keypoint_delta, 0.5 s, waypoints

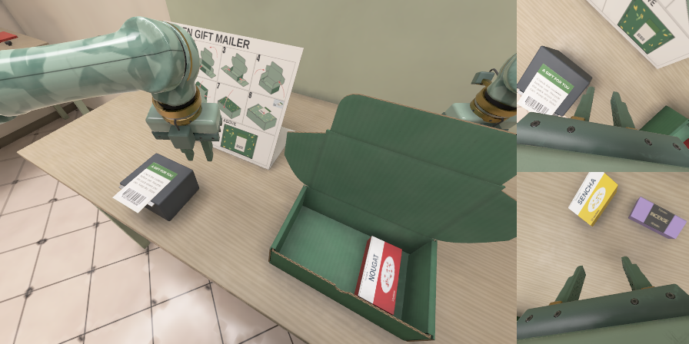R 445 356 377, 1 98 18, 100 -1 -4, 64. L -123 316 315, -1 99 17, 100 1 -4, 30. Base. Camera 1228, 0 76 64, 100 0 0

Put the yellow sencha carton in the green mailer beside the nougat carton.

R500500499500499501500499501 L500500500 B529488554
